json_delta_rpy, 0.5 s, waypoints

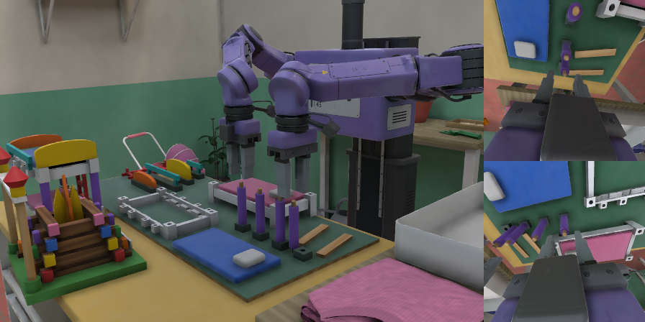R 540 91 155, 0 0 -100, 2 -100 0, 40. L 536 261 151, 0 0 -100, -100 -1 0, 40. Base. Camera 1152 918 440, -58 -78 -25, -80 60 -3

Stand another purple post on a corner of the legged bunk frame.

{"right": {"position": {"x": 1.5, "y": 0.8, "z": -66.0}, "rotation": {"roll": 0.3, "pitch": -0.3, "yaw": 0.0}}, "left": {"position": {"x": 0.1, "y": 0.1, "z": -0.2}}, "base": {"forward": -0.1, "left": 0.0, "turn_left": 0.0}}
